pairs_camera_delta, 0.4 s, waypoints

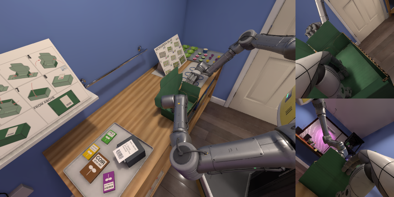R 328 -97 1036, -48 87 8, -41 -15 -90, 53, tips 13 16 134, 25 85 135, 6 86 136, -11 86 131. L 197 94 958, 0 65 76, -64 59 -50, 26, tips 15 -29 134, 25 -72 135, 7 -72 135, -11 -73 131. Base. Camera 762, -5 -72 -69

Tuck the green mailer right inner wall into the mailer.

R: position x=-26 y=+21 z=-18 rotation rx=+0.9 ry=+0.5 rz=-0.5 grip=+1 thumb thumb_x=+0 thumb_y=+0 thumb_z=+0 index index_x=+0 index_y=+0 index_z=+0 middle middle_x=+0 middle_y=+1 middle_z=+0 ring ring_x=+0 ring_y=+0 ring_z=+0 | L: position x=+1 y=+6 z=+5 rotation rx=+0.2 ry=+0.4 rz=-0.4 grip=+1 thumb thumb_x=+0 thumb_y=+2 thumb_z=+1 middle middle_x=+0 middle_y=+1 middle_z=+0 ring ring_x=+0 ring_y=+0 ring_z=+1 | base forward=+0 left=+0 turn_left=+0.0
